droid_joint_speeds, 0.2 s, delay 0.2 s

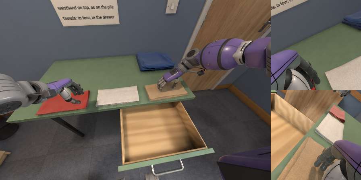R joints -50 134 44 67 -22 60 76, 543 -274 811, 0 0 -100, -4 100 0, 72, tips 15 3 124, 21 90 125, 4 91 125, -13 90 121. L joints 67 71 -38 137 48 -69 64, 463 202 918, 9 -21 -97, -100 0 -9, 33, tips 15 -23 124, 21 -70 125, 4 -71 125, -13 -71 122. Torso joints 368. Base. Head -9 49. Camera 182 -12 1244, 65 -10 -75, -15 -99 0

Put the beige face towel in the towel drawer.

[-0.06, 0.03, 0.01, -0.07, 0.03, 0.01, -0.04, 0.25, 0.000, 0.000, 0.000, 0.000, 0.000, 0.000, 0.000, 0.000, 0.000, 0.000, 0.000, 0.000, 0.01, -0.01, 0.00, -0.01, 0.00, -0.01, -0.01, 0.65, 0.000, 0.000, 0.000, 0.000, 0.000, 0.000, 0.000, 0.000, 0.000, 0.000, 0.000, 0.000, 0.000, 0.000, 0.000, 0.00, 0.00, 0.00]
